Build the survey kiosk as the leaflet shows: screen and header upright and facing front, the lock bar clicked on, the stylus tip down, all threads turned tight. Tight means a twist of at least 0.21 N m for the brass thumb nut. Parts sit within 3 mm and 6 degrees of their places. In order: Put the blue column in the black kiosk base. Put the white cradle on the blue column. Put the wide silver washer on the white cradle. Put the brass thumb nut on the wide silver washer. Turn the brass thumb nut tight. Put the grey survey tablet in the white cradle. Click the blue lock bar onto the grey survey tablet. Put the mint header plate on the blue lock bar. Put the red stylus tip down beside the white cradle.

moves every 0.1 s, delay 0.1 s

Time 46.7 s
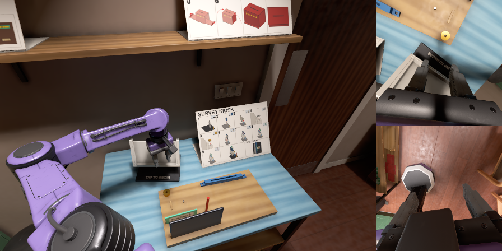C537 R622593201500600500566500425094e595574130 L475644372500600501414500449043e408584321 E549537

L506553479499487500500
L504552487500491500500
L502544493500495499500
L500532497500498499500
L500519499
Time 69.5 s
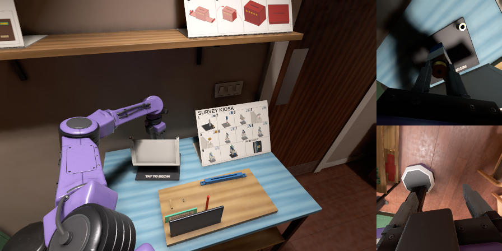C537 R622591202500600500566500425094e595572131 L463651414500600500575500434031e428578340 E549537

hold
hold
L500499500500496500500
L500499500500476500500
L500500500500455500500
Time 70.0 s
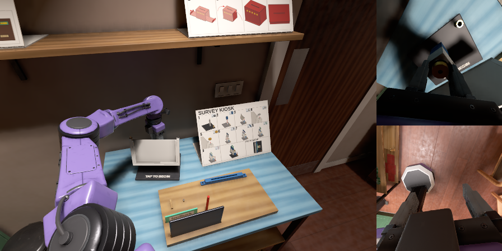C537 R622591201500600500566500425094e595572131 L463651414500600500570500428042e428578339 E549537

L500500500500441500500e499502500
L500500500500436500500
L500500500500435500500
L500500500500435500500
L500500500500436500500
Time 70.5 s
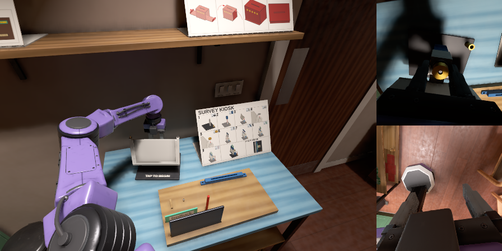C537 R622590201500600500566500425094e596572131 L462651414500600500600500507042e428577339 E549537

L500500500500436501500
L501499500500435500500
L500500500500435500500
L500500500500435500500
L500500500499436500500
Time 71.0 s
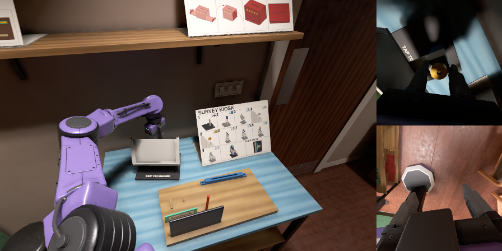C537 R622590201500600500566500425094e596573131 L463651414500600500544499590042e428577339 E549537

L500500500499436500500
Re500499500 L500500499500435500500e499503500
L500500499500435500500
L499500499500435500500
L500499500500436500500
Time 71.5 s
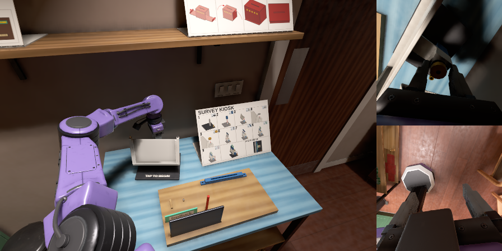C537 R622590201500600500566500425094e596572131 L463651414500600500445500584042e428577339 E549537

L500500500500436500500
L501499500500435500500
L500500500500435500500
L500500500500435500500
L500500500500436500500
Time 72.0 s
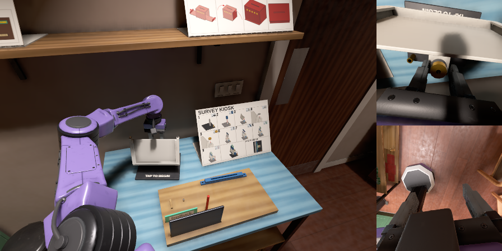C537 R622590201500600500566500425094e596572131 L463651414500600500400500495042e428577339 E549537

L500500500500436500500
L500500500500435500500
L500500500500435500500
Re500499500 L500500500500437500500e499502500
L500499500500444500500
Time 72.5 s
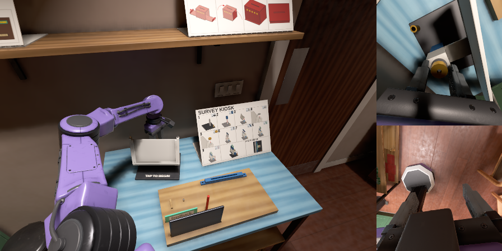C537 R622590201500600500566500425094e596572131 L462651414500600500453500411042e429576339 E549537

L499500500500453500500
L500499500500467500500
L500500500500480500460
L500500500500490500460
L500500501501495500469
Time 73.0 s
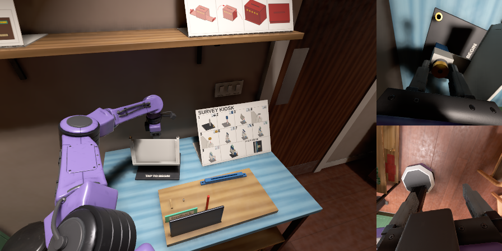C537 R622590201500600500566500425094e596572131 L463651413500600499519499402031e429576340 E549537

hold
hold
hold
hold
L500500501501523500500
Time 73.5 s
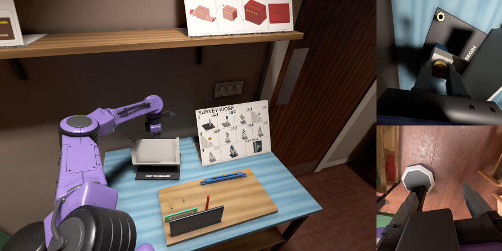C537 R622590201500600500566500425094e595572131 L463651414500600500524499403031e429576340 E549537

L500500501501546500500
L500500501500561500500
L500500501500564500500
L500500500500565499500
L500500500500565499500
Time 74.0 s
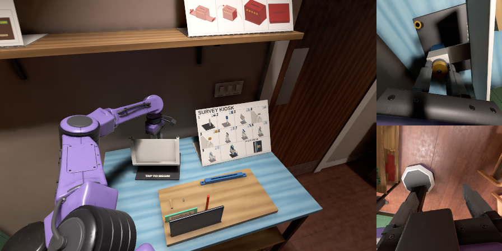C537 R622590201500600500566500425094e595572131 L463651414500600500449500414031e429576340 E549537

L499500500500565499500
L499500500500565499500
L499500500500565499500
L499500500500565499500
L499500500500565499500
